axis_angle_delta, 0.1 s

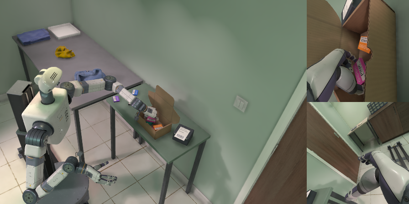R 502 -280 961, 77 58 -28, 60 -80 -2, 96, tips 15 -12 123, 21 106 124, 4 106 125, -13 107 122, -28 104 102. L 667 320 839, 3 42 -91, -100 7 0, 50, tips 14 -3 124, 15 -92 125, 6 -43 70, -10 -41 62, -21 -39 56. Base. Camera 746 -1158 2242, -4 77 -64, 99 13 9

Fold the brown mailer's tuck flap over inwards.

left position: 0.0 0.0 0.7; gripper: 5.2; thumb: 0.1 0.2 0.0; index: 0.0 -0.1 0.0; middle: 0.0 0.0 0.3; ring: 0.0 0.0 0.1; little: 0.0 0.0 0.2
